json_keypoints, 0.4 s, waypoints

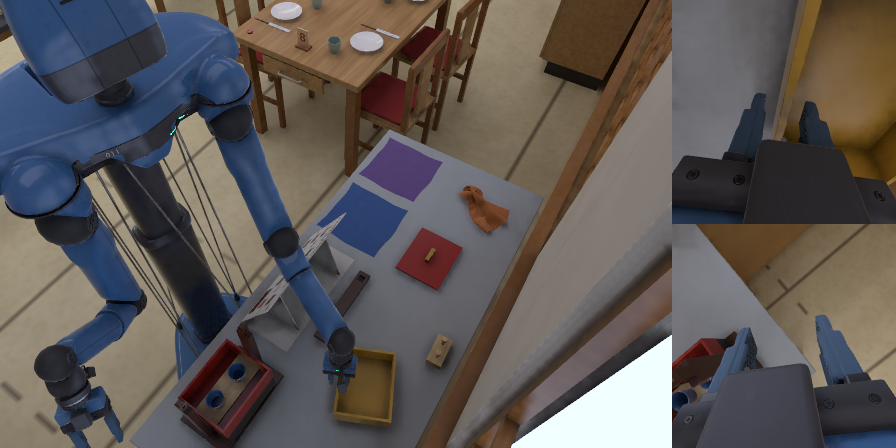R 373 -447 371, 56 -19 -81, -32 -95 0, 61. L 585 91 63, 9 -12 -99, 80 59 0, 36. Base. Camera 902 -240 1531, -41 41 -82, 71 70 0
{"right": {"points": [306.5, -424.8, 468.0, 386.3, -409.1, 370.9, 360.2, -485.5, 370.7]}, "left": {"points": [574.4, 106.3, 181.9, 608.0, 108.0, 63.3, 562.9, 74.8, 63.3]}, "base": [0.0, 0.0, 0.000]}

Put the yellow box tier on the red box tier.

{"left": {"points": [574.4, 106.1, 158.3, 605.9, 106.0, 39.8, 565.6, 76.4, 39.7]}}
